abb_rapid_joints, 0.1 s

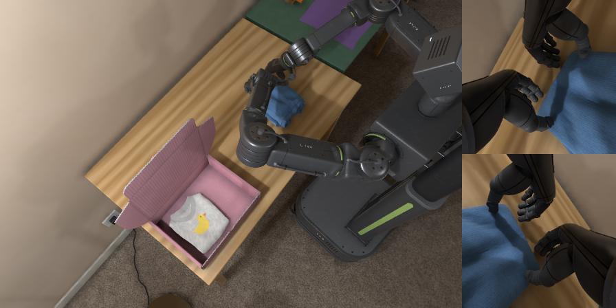R joints 101 13 -110 91 -106 56 -118, 535 53 34, -13 -6 -99, 90 41 -14, 36, tips 13 15 104, 18 63 105, 3 64 105, -11 64 102, -23 66 92. L joints 109 43 -122 106 77 -46 45, 535 144 33, -13 6 -99, -90 42 14, 36, tips 13 -15 105, 17 -64 106, 3 -63 105, -11 -64 102, -23 -66 92. Torso joints 560. Base. Camera 65 682 1116, 31 -25 -92, -69 -72 -4
T_ROB_R: MoveAbsJ [100.8,12.7,-110.2,91.2,-106.3,55.9,-117.7], vmax, fine, tool0;
T_ROB_R: g_MoveTo 35.6;
T_ROB_R: Set_thumb [12.5,15.3,104.3];
T_ROB_R: Set_index [17.9,63.5,105.4];
T_ROB_R: Set_middle [3.2,63.6,105.4];
T_ROB_R: Set_ring [-11.0,63.9,102.3];
T_ROB_R: Set_little [-23.4,65.9,92.2];
T_ROB_L: MoveAbsJ [109.1,43.1,-121.6,106.4,77.4,-45.9,44.7], vmax, fine, tool0;
T_ROB_L: g_MoveTo 35.9;
T_ROB_L: Set_thumb [12.7,-15.1,104.6];
T_ROB_L: Set_index [17.3,-63.9,105.6];
T_ROB_L: Set_middle [3.3,-63.3,105.3];
T_ROB_L: Set_ring [-10.7,-64.5,102.4];
T_ROB_L: Set_little [-23.3,-65.9,91.8];
Set_torso [560.0];
Set_base [0.0,0.0,0.0];

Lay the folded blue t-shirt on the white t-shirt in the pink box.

T_ROB_R: MoveAbsJ [99.4,12.5,-111.1,91.0,-108.2,54.9,-116.6], vmax, fine, tool0;
T_ROB_R: Set_thumb [12.7,15.0,104.3];
T_ROB_R: Set_index [17.9,63.5,105.3];
T_ROB_R: Set_middle [3.3,63.6,105.4];
T_ROB_R: Set_ring [-11.0,64.0,102.3];
T_ROB_R: Set_little [-23.4,66.1,92.2];
T_ROB_L: MoveAbsJ [107.6,42.4,-122.5,105.8,75.6,-44.3,45.6], vmax, fine, tool0;
T_ROB_L: g_MoveTo 35.4;
T_ROB_L: Set_thumb [12.6,-15.4,104.6];
T_ROB_L: Set_index [17.3,-64.6,105.5];
T_ROB_L: Set_middle [3.3,-63.2,105.3];
T_ROB_L: Set_little [-23.3,-66.3,91.8];
Set_torso [561.1];
Set_base [-0.2,0.1,0.0];
